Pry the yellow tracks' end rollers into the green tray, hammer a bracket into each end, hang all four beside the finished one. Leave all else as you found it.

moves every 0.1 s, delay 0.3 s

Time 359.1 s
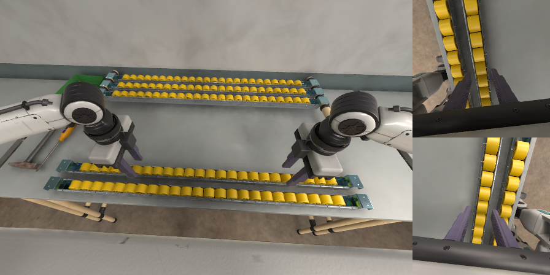C554 R563619301500600500495500400047e626551259 L443619307500600500505500600047e376551273 E503554

hold
hold
L500500500
R500500500500500500460 L500500500500500500460
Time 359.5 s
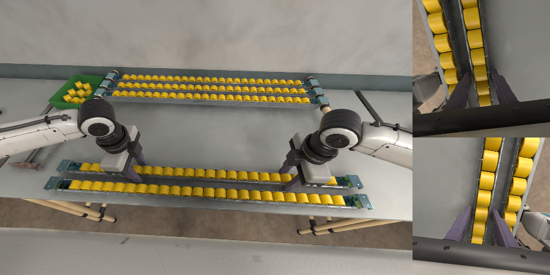C554 R563627300500600500495500400047e626553259 L443627307500600500505500600047e377553273 E503554

R500500500500500500460 L500500500500500500460
R500500500500500500460 L500500500500500500460
hold
R500500500500500500460 L500500500500500500490
R500500500500500500490 L500500500500500500490
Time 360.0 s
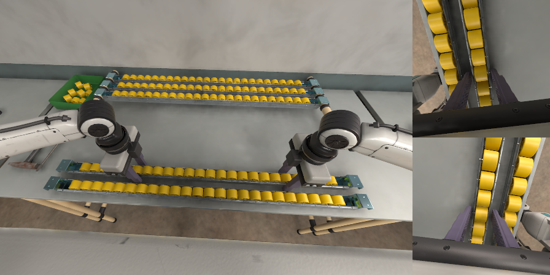C554 R563627300500600500495500400047e626553259 L443627307500600500505500600039e377553273 E503554

R500497500500500500490 L500498500500500500490
R500485500500500500490 L500486500
R500471500 L500471500
R500464500 L500463500
R500464500 L500464500
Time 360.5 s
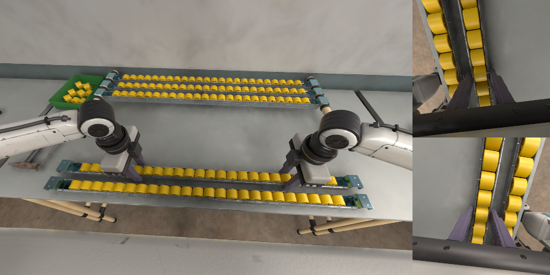C554 R563626300500600500495500400040e626553259 L443626307500600500505500600040e377552273 E503554

R500477500 L500477500
L500491500
R500499500
hold
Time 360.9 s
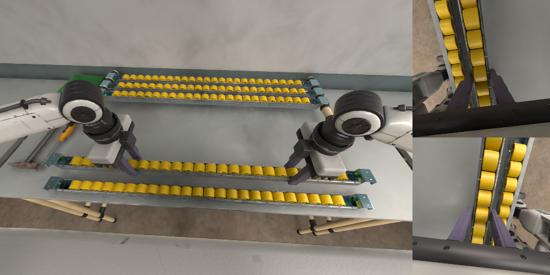C554 R563612300500600500495500400040e626548260 L443612307500600500505500600040e376548274 E503554

hold
R501492521 L501492521
R502486542 L502486542
R502484553 L502484552
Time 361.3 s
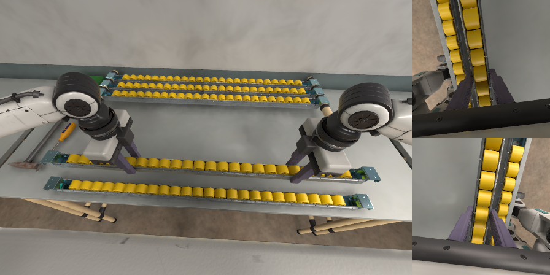C554 R563612300500600500495500400040e627548260 L443612307500600500505500600040e376548274 E503554

R502485551 L502485550e519495523
R502485550 L502485549e520492523
R503488551 L503488551e522492523
R503493552e477493527 L503493552
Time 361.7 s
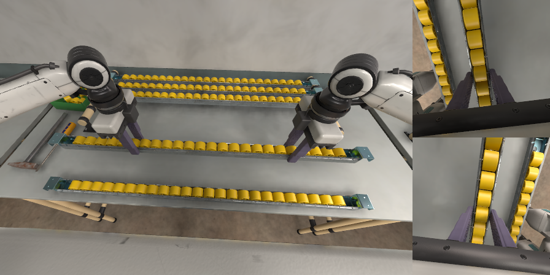C554 R564606320500600499495499400040e620548271 L444606326500600499505501600040e384547283 E503554

R503497553e474493527 L503496552
R502498553e470494527 L503497552
R503498552e466494527 L503498552
R503499550e463490527 L503498551
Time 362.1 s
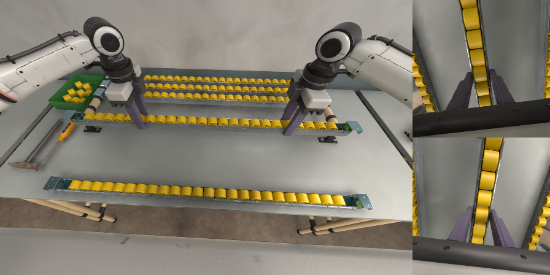C554 R565603343499600499495499400040e609546283 L445604349500600499505501600040e395544294 E503554

R502501546 L503501546
R502510530 L502510529
R500519512 L500519512
R500523502 L500522502
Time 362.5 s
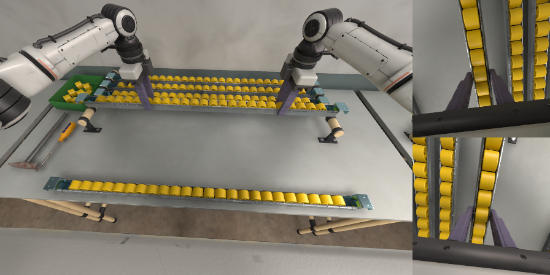C554 R566604364499600499495499400040e593542294 L446604370500600499505501600040e413541303 E503554

R500520500 L500520500
R500515500 L500515500
R500510499 L500510499
R500504499 L500504499
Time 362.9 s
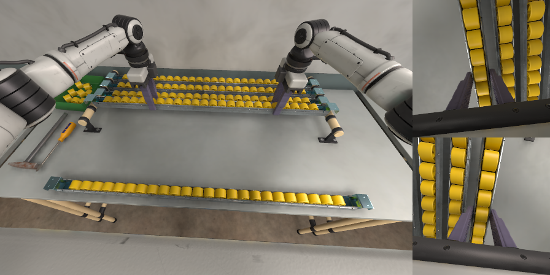C554 R566614367499600500495500400040e589546295 L447614373500600500505500600040e417545304 E503554

R500500499500500499500
hold
hold
R500498500500500500500 L500498500500500500500
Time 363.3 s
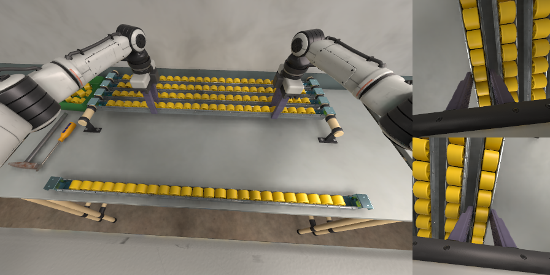C554 R566617367499600500495500400040e589548295 L446617374500600500505500600040e417547304 E503554

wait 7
R500500499500500500510 L500500499500500500510
R500500499500500500507 L500500499500500500507
hold
hold
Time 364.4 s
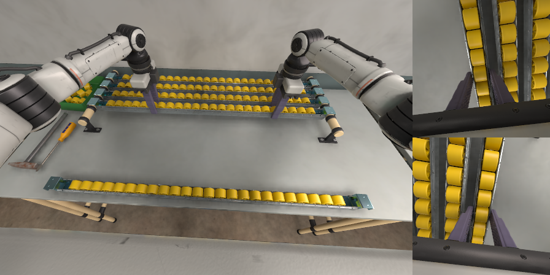C554 R566617367499600500495500400040e589548295 L446617374500600500505500600040e417547304 E503554

L500500500
R500500500
R500496500 L500496500
R500481500 L500481500
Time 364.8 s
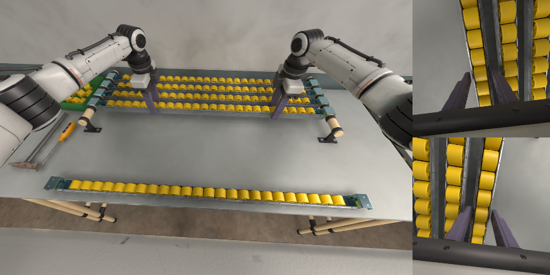C554 R566617367499600500495500400047e589548295 L446617373500600500505500600047e417547304 E503554

R499468497 L501468496
R492473480 L506473479
R485488461 L510487461
R481499450 L513499450
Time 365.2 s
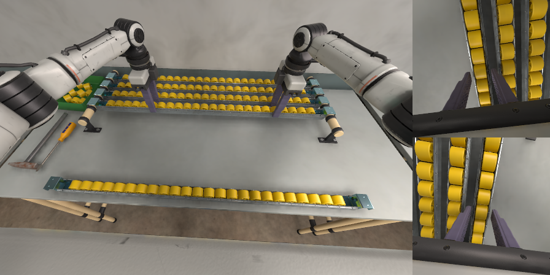C554 R566609367499600500495500400047e590545295 L447609373500600500505500600047e416544304 E503554

R479505447e528510480 L515505445e470509483
R478508445e523509481 L516509443
R478509445e518509483 L516510442
R478509445 L515509443
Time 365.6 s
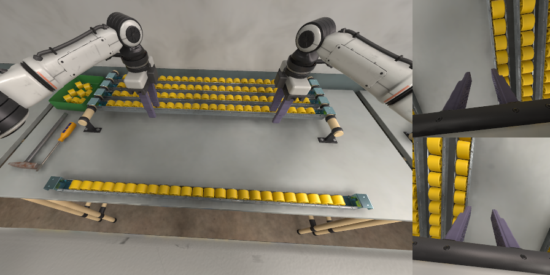C554 R559607348500600501495501400047e603548287 L452607354500600501505499600047e402547298 E503554

R478509445 L515509443
R478509445 L516510443
R478509445 L516510443
R478509445 L516509443
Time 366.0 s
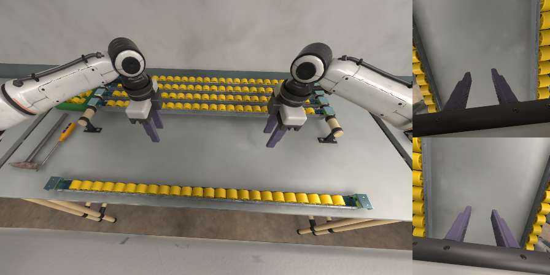C554 R549610324500600501495501400047e610552280 L459610329500600501505499600047e394551292 E503554

R478509445 L516509443
R478509445 L516509444
R480508451499500500500 L514508450
R488505471 L509504470
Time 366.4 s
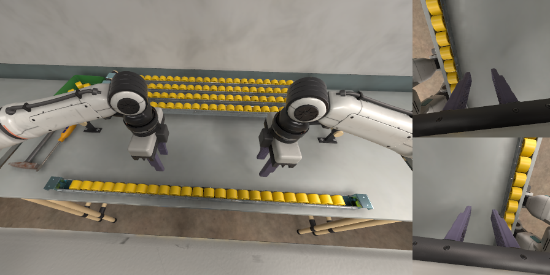C554 R540614301500600501495501400047e611557277 L466614305500600501505499600047e393556289 E503554

L503501490
R500500500
hold
R500502500 L500503500
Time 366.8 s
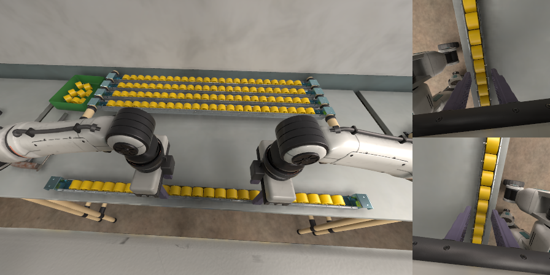C554 R535616287500600501495501400047e608561277 L470616291500600501505499600047e395560289 E503554

R500512500 L501512500
R501522499 L501521500e500506497
R501525499e502505495 L501524500
R500521500e501505496 L500522500
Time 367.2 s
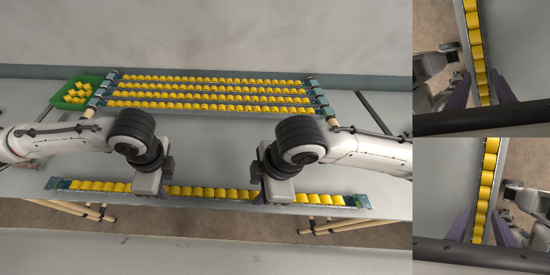C554 R535618287500600500495500400047e608562277 L470618291500600500505500600047e395561288 E503554

R500512501 L500513499
R500504500500500500500
hold
hold
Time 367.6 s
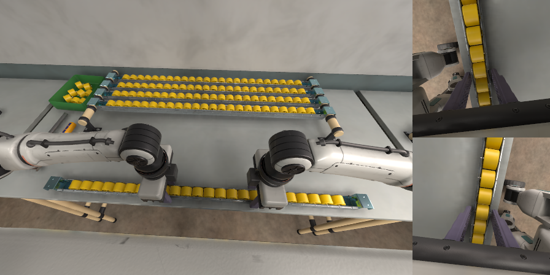C554 R535627287500600500495500400047e609564275 L470627291500600500505500600047e395563287 E503554

R500500500500500500460 L499500500500500500460
R500500500500500500460 L500500500500500500460
R500500500500500500460 L500500500500500500460
hold
R500500500500500500490
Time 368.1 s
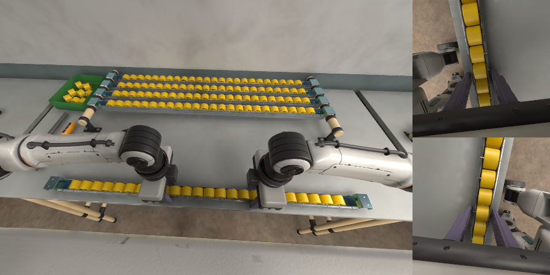C554 R535627287500600500495500400046e609565275 L470627291500600500505500600047e395563287 E503554

R500500500500500500490 L500500500500500500461
R500496500500500500490 L500497500
R500484500 L500484500
R499470501 L500470501
R500464501 L500463501
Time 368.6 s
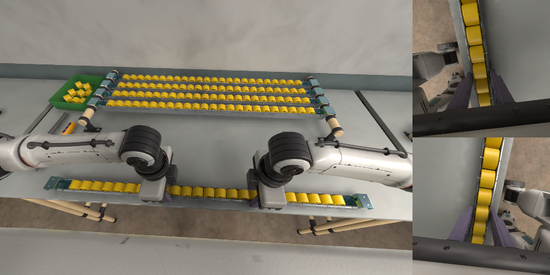C554 R535627287500600500495500400040e609564275 L470627291500600500505500600040e395563287 E503554

R500466500 L500465500
R500479499 L500478500
R500492499
hold
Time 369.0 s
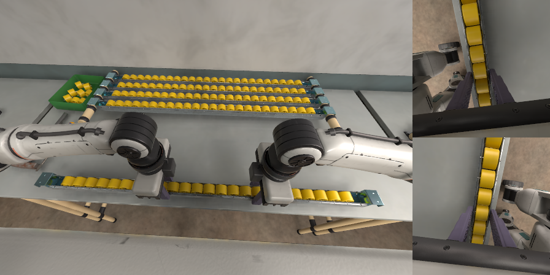C554 R535615287500600500495500400040e608559278 L470615291500600500505500600040e396558290 E503554

R500499500
hold
hold
R501495521 L502494521
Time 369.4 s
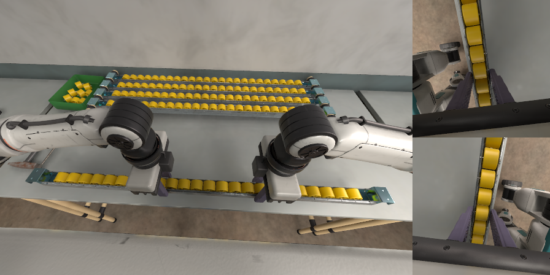C554 R535611287500600500495500400040e608559279 L470612291500600500505500600040e396557290 E503554

R503491543 L503490543
R503489553 L504488553
R503489552 L503488551
R503488550 L503488550
R503488551 L503488551
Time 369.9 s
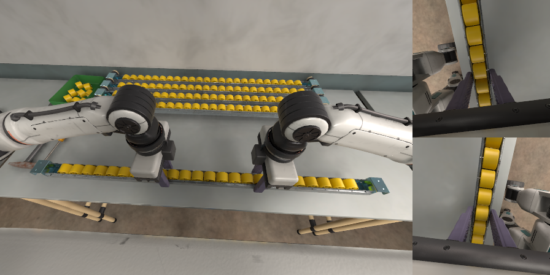C554 R536610299500600499495499400040e607556282 L471610302500600499505501600040e398555293 E503554

R503489552 L503489552
R503491551 L503490551
R503493551 L503492551
R503495552 L503495552e523488512
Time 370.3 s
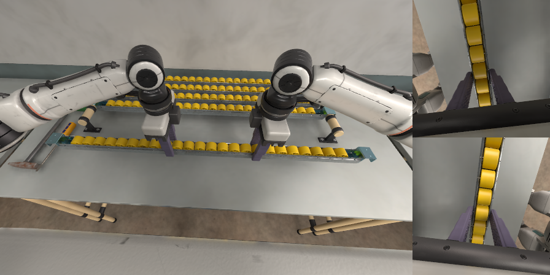C554 R537605321500600499495499400040e601552287 L472605325500600499505501600040e404551298 E503554

R503498551 L503498551e526488512
R502502545 L502501545e527491511
R501511528 L501510528e517500505
R500519511 L501518511e506507500
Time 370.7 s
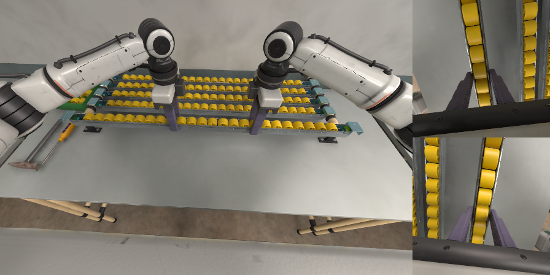C554 R538604343500600499495499400040e591548294 L473604347500600499505501600040e415546303 E503554

R500522502 L500522502e501510498
R500520500 L500520500e501509498
R500516500 L500515500e501506499
R500511499 L500510499
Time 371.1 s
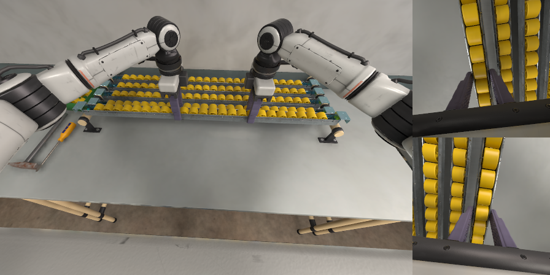C554 R539610353500600500495500400040e586550296 L474610357500600500505500600040e420548304 E503554

R500504499 L500503499
hold
hold
R500498500
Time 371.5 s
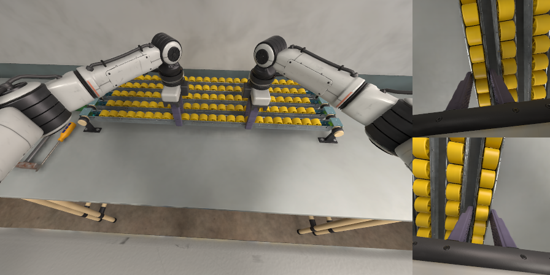C554 R539617353500600500495500400040e586552295 L473617357500600500505500600040e420550304 E503554

hold
hold
hold
R500500500500500500510 L500501500500500500510
R500500500500500500507 L500501500500500500507
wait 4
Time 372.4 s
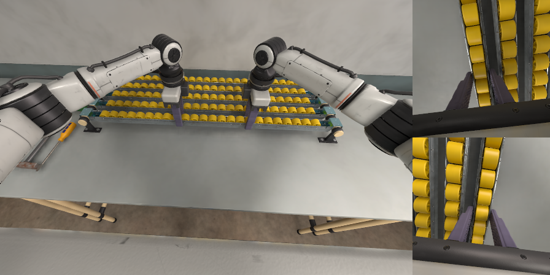C554 R539617354500600500495500400040e586552295 L474617357500600500505500600050e420551304 E503554

hold
hold
hold
hold
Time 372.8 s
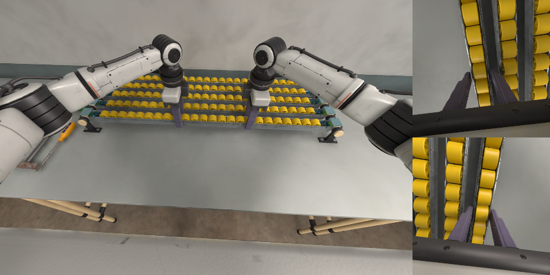C554 R539617354500600500495500400040e586552295 L474617357500600500505500600047e420551304 E503554

R500499500 L500499500
R500487500 L500487500
R500472499 L500471500
R500465490 L499464490
R499467478 L499466478
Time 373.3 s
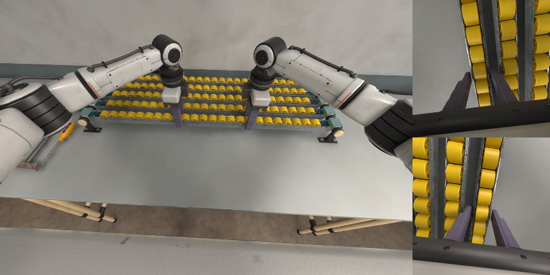C554 R539616354500600500495500400047e586551295 L473616357500600500505500600047e420550304 E503554

R498469468 L498469467
R497471461e523484492 L498470461
R498471457e524477492 L497471457e477482494
R498472457e521475492 L497472458e478470495
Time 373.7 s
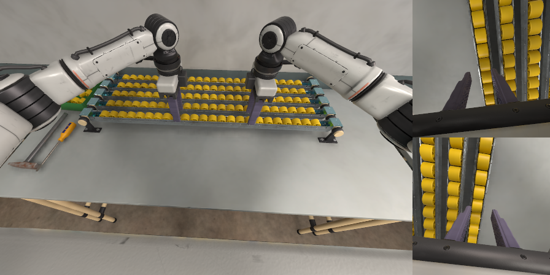C554 R538602347500600501495501400047e592547294 L473602351500600500505500600047e414545303 E503554

R499482471e512484495 L498482471e485476496
R500493488 L499494488
hold
hold
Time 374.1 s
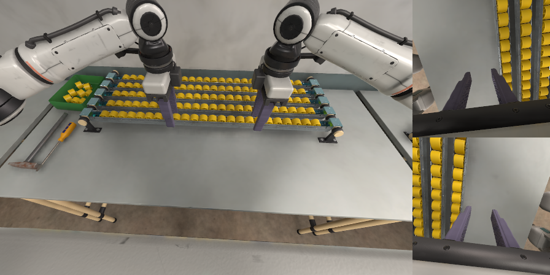C554 R537590330500600501495501400047e600538291 L472590334500600501505499600047e405537301 E503554

hold
hold
L500500500
hold
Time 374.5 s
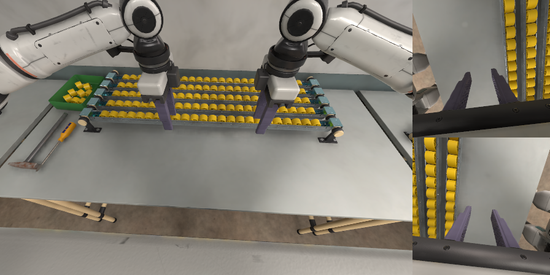C554 R537589329500600500495500400047e600538291 L472589332500600500505500600047e405536301 E503554

hold
hold
hold
hold
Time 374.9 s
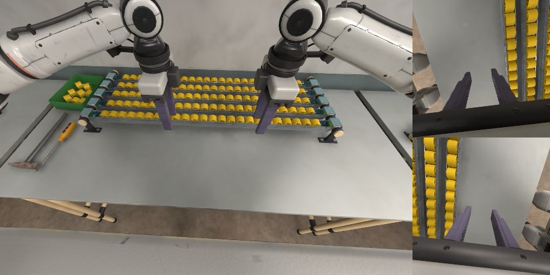C554 R537589329500600500495500400047e600538291 L472589332500600500505500600047e405536301 E503554

hold
hold
hold
hold
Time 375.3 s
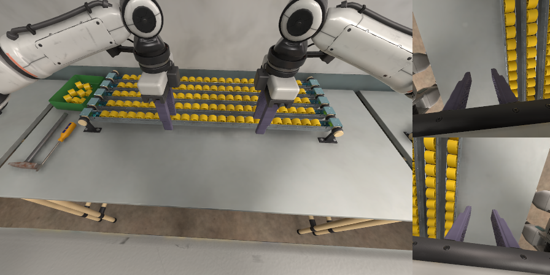C554 R537589329500600500495500400047e600538291 L472589332500600500505500600047e405536301 E503554

done
